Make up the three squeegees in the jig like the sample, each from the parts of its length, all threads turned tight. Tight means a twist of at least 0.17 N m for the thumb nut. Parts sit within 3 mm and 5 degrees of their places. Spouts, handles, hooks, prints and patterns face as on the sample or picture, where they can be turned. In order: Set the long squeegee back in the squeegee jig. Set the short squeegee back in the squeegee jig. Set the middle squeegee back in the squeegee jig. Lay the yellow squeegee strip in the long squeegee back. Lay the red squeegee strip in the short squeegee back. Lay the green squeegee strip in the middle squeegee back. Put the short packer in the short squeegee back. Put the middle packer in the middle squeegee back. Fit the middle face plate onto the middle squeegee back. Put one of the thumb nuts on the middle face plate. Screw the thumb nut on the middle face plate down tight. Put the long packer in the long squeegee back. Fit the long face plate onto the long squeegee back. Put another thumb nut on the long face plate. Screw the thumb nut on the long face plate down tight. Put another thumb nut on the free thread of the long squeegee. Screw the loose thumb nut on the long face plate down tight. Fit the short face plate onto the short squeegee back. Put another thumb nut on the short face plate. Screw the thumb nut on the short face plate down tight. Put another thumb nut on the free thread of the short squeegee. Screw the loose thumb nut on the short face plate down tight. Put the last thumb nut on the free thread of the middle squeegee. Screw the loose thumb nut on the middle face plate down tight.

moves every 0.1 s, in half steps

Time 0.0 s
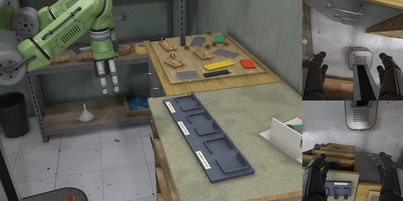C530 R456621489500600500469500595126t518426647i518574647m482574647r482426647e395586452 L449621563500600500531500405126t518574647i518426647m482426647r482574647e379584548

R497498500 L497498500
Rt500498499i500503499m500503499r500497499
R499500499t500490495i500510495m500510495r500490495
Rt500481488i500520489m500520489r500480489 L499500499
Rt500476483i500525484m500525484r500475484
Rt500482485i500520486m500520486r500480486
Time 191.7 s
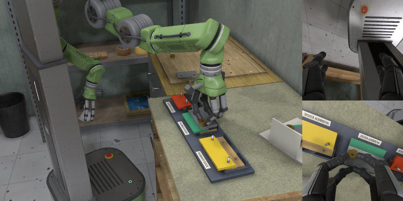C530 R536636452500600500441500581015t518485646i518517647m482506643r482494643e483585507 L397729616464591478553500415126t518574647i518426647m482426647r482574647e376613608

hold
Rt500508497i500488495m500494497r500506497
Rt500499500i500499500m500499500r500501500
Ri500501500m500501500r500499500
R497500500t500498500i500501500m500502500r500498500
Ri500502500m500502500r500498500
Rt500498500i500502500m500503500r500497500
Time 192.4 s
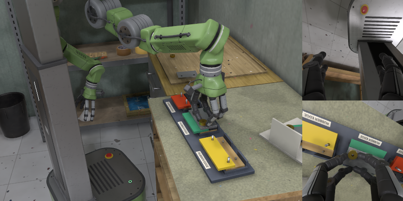C530 R536637452500600500441500581022t518482647i518520647m482508643r482492643e483585507 L397729616464591478553500415126t518574647i518426647m482426647r482574647e376613608

Rt500494500i500506500m500510502r500489502
Rt500493499i500505499m500512502r500488502
Rt500496500i500502500m500511503r500489503
Rm500507502r500493502
R499496501t500501500i500499500m500504501r500496501
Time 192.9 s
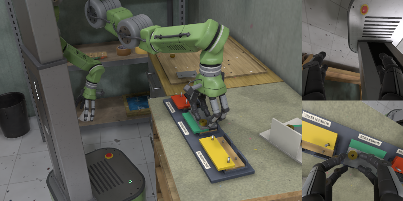C530 R536636452500600500441500581031t518476647i518524647m482521646r482479646e483585507 L397729616464591478553500415126t518574647i518426647m482426647r482574647e376613608

R499492501
R499484501m500502500
R499476501r500499500
R499474501
R499480501
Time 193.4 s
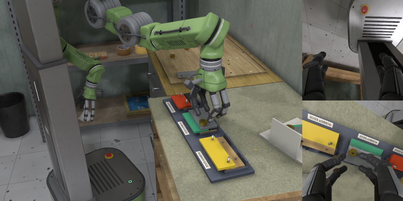C530 R536632452500600500441500580030t518477646i518523647m482523646r482477646e483583507 L397729616464591478553500415126t518574647i518426647m482426647r482574647e376613608

R499488501
hold
hold
hold
R500498506500498500500t500494500i500506500m500506500r500494500
R502496513500494500500t500488500i500512500m500512500r500488500
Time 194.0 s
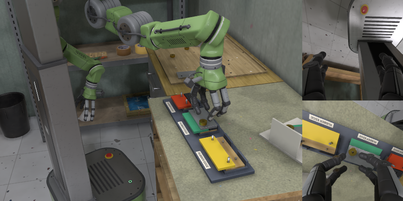C530 R536631452500600500440500580032t518476646i518524647m482524647r482476646e483582507 L397729616464591478553500415126t518574647i518426647m482426647r482574647e376613608

R506496531500488500500t500484500i500517500m500517500r500483500
R510496554501480499500t500482500i500519500m500519500r500481500
R516494579503470497500t500482500i500519500m500519500r500481500
R521492600503464497500t500482500i500519500m500519500r500481500e483498550 Le500500500
R521492611503460497500t500482500i500519500m500519500r500481500
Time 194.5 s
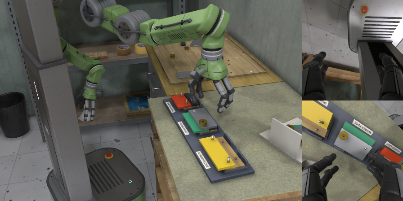C530 R540630468502600501425500566083t518450646i518549647m482549647r482451647e480583515 L397729616464591478553500415126t518574647i518426647m482426647r482574647e376613608

R521492617504456498500t500482500i500519499m500519499r500481499
R520492618506456497500t500482500i500519499m500519499r500481499
R518494623506456497500t500486499i500516498m500516498r500484498
R514496624507456498500t500491499
R514494624506456500500m500504499e489506534
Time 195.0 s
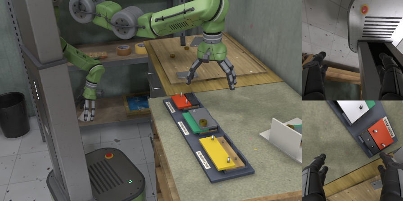C530 R545628499502600505405501533126t518425646i518576646m482576645r482425645e475583527 L397729616464591478553500415126t518574647i518426647m482426647r482574647e376613609

R513494626506456500500
R509496627507458498500
R506496627507458498500
R503498627507456501500
R503498627507456501500
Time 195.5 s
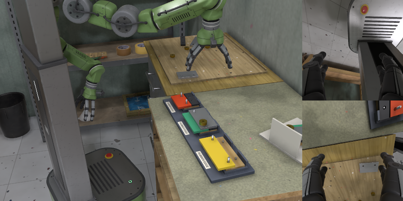C530 R547627532500600509400500494126t518423646i518577645m482577645r482424645e474584535 L397729616464591478553500415126t518574647i518426647m482426647r482574647e375613608

R500500630507456501500
R497502630507456501500
R495500630507456501500
R493502629506458503500
R490502629506458503500
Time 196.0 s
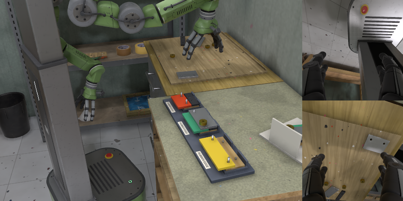C530 R547628565493599512410499456126t518423646i518577645m482577645r482424645e477583542 L397729616464591478553500415126t518574647i518426647m482426647r482574647e375614608

R487504629506456503500
R485504629507456501500e525490543
R482504626506458503500
R479504626506458503500
R477506625506456503500
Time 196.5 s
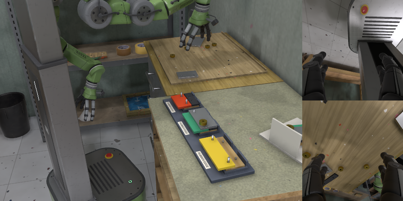C530 R542629598485598512434499425126t518423646i518577645m482577645r482424645e485580555 L397729616464591478553500415126t518574647i518426647m482426647r482574647e376613609

R476506626506456503500
R473508624504458504500
R472508622503458503500
R469506617503458503500
R469506611504460504500
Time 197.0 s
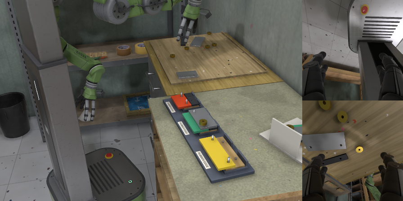C530 R535632630478597506467498405126t518423646i518577645m482577645r482424645e492575574 L397729616464591478553500415126t518574647i518426647m482426647r482574647e376613608

R471506597504464504500
R475504581504470501500
R483502558503478500500
R490500540503486500500
R493500521501492501500
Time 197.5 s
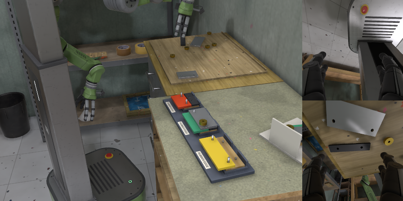C530 R529633649475597501492499400126t518423646i518577645m482577645r482424645e496569589 L397729616464591478553500415126t518574647i518426647m482426647r482574647e375613608

R496498510501496501500
hold
R500498497501500499500
hold
hold
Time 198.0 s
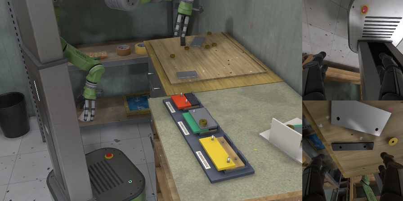C530 R529633650474597501494500400126t518423646i518577645m482577645r482424645e496568590 L397729616464591478553500415126t518574647i518426647m482426647r482574647e375613608

hold
hold
R500500497
R500500494
hold
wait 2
